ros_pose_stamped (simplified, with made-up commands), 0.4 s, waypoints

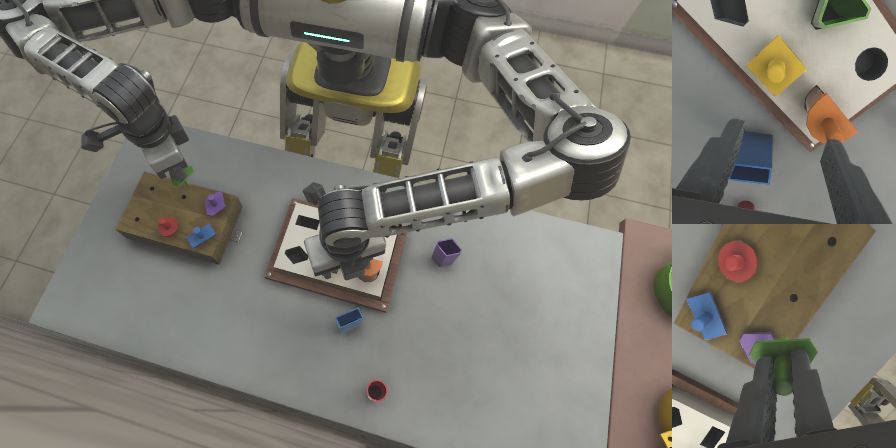R 326 -225 173, 0 -1 -100, -71 -70 0, 13. L 417 105 146, -1 0 -100, -55 84 0, 57. Base. Camera 635 169 895, -35 -12 -93, -25 97 -3
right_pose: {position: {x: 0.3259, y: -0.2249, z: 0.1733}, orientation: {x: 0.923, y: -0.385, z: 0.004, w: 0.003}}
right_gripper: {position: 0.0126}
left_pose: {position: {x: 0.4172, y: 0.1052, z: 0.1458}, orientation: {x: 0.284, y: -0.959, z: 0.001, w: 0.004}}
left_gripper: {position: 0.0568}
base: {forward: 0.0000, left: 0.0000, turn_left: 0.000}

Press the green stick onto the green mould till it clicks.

right_pose: {position: {x: 0.3244, y: -0.1349, z: 0.1733}, orientation: {x: 0.994, y: -0.108, z: 0.003, w: 0.000}}
right_gripper: {position: 0.0074}
left_pose: {position: {x: 0.4826, y: 0.1269, z: 0.1164}, orientation: {x: 0.315, y: -0.949, z: 0.000, w: 0.001}}
base: {forward: -0.0003, left: 0.0000, turn_left: 0.000}
